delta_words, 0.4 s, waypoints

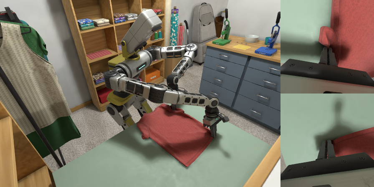R 370 726 598, 16 95 -26, -78 -4 -62, 4. L 189 723 841, 7 98 -20, -77 -8 -63, 3. Base. Camera 1523, -4 57 82, 100 7 0

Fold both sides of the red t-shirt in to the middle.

R left 8 up 19 near 8 tipaway 4 tipright 5 open 2 L left 8 up 33 near 6 tipaway 1 tipright 1 close 2 B500500500
